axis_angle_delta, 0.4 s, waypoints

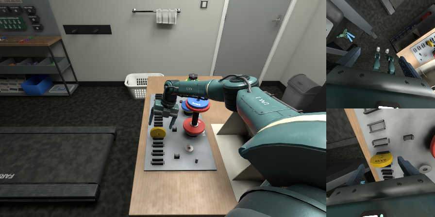R 564 -376 102, 8 26 -96, -57 -78 -26, 93. L 547 180 496, 0 0 -100, 0 -100 0, 110. Base. Head -36 39. Camera 98 -51 657, 63 -46 -63, -59 -81 0

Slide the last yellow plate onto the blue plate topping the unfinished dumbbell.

right position: 0.4 1.4 -5.3; rotation: 0.14 0.99 0.09 0.1
left position: 0.0 0.0 0.0
base: 0.0 0.0 0.0
